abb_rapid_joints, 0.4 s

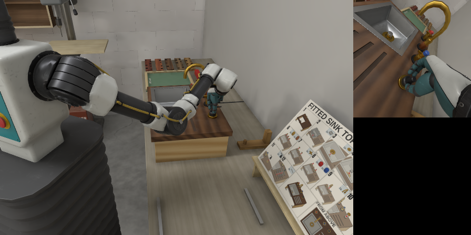R joints 41 27 67 45 -80 -41, 600 -394 191, 3 -2 -100, 85 53 1, 26, tips 15 26 125, 24 67 125, 6 67 125, -10 40 66, -22 40 58. Torso joints 445. Base. Camera -407 -620 786, 78 32 -54, 38 -92 1
MoveAbsJ [41.1,26.8,67.0,44.6,-80.1,-41.3], vmax, fine, tool0;
g_MoveTo 25.9;
Set_thumb [14.7,26.4,124.9];
Set_index [23.6,67.2,125.3];
Set_middle [6.4,67.4,125.0];
Set_ring [-9.9,40.2,65.9];
Set_little [-21.9,39.7,58.1];
Set_torso [444.7];
Set_base [0.0,0.0,0.0];

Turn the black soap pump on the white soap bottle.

MoveAbsJ [42.2,27.4,69.5,44.7,-83.0,-39.3], vmax, fine, tool0;
Set_thumb [14.8,25.9,124.4];
Set_index [23.6,67.9,125.4];
Set_middle [6.4,67.2,124.7];
Set_ring [-9.9,40.2,66.3];
Set_little [-21.3,39.8,58.7];
Set_base [-0.1,-0.1,0.0];
